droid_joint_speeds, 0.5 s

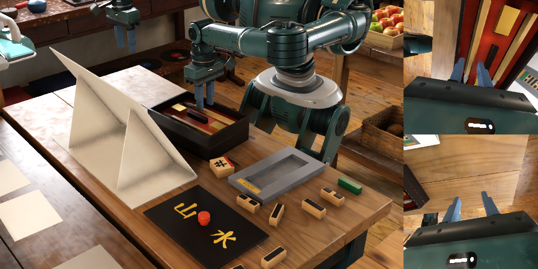R joints 127 86 -113 124 -80 100 39, 330 -371 171, 0 0 -100, -1 -100 0, 48. L joints 96 8 -98 110 -87 82 12, 320 -41 84, 1 1 -100, 100 0 1, 30. Torso joints 393. Base. Camera 1236 871 745, -60 -61 -51, -70 71 -2

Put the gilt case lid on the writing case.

[0.00, 0.00, 0.00, 0.00, 0.00, 0.00, -0.01, 0.56, 0.10, 0.48, 0.01, 0.01, 0.10, 0.04, -0.17, 0.40, 0.001, 0.000, 0.000, 0.000]
